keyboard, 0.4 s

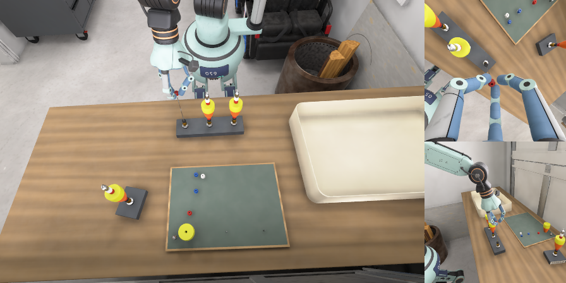R -125 470 406, -4 97 -24, -95 -11 -29, 13, tips 0 -17 146, 10 6 145, -12 7 146. Base. Camera 689, -3 89 46, 100 4 0

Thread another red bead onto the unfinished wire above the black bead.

> a1 f10 s1 x3
